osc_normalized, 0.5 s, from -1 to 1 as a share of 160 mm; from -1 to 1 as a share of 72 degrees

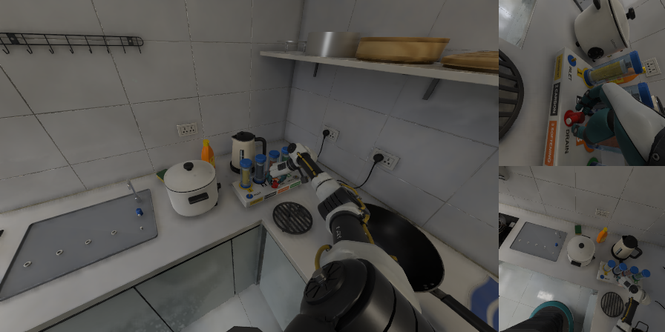R 449 -654 881, 24 -23 -94, 69 72 0, 25, tips 15 27 125, 24 67 125, 6 67 126, -10 43 57, -22 42 51. Base. Head -45 34. Camera 72 -70 1465, 57 -59 -58, -71 -71 2

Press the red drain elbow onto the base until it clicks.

[0.007, 0.003, 0.115, 0.006, 0.001, -0.003, 0.39, 0.000, 0.000, 0.000, -0.001, -0.009, 0.000, 0.000, 0.000, 0.000, 0.001, -0.002, 0.041, 0.002, -0.003, 0.034, 0.000, 0.000, 0.000, 0.000, 0.000]
